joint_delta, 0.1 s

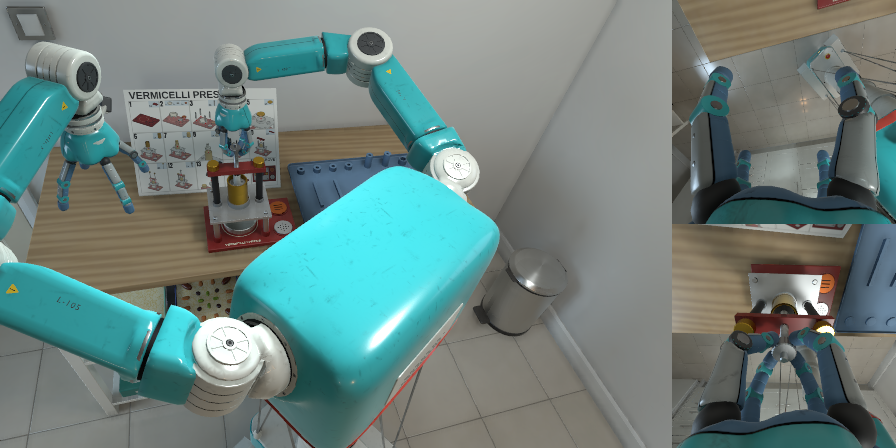R joints 106 41 -93 79 -67 81 42, 515 -122 285, 0 1 -100, -97 -24 0, 20, tips 0 -17 123, 17 0 123, 0 17 123, -17 0 124. L joints 98 57 -60 93 -72 109 -28, 448 207 410, 0 0 -100, 0 -100 0, 126, tips 0 73 123, 73 0 123, 0 -73 123, -73 0 123. Torso joints 483. Base. Camera -186 401 973, 39 -56 -73, -73 -67 12

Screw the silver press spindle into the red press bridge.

R513498473497520485755485t500508496i487502495m500487494r513502494 L500499500499500500500500 B500500500
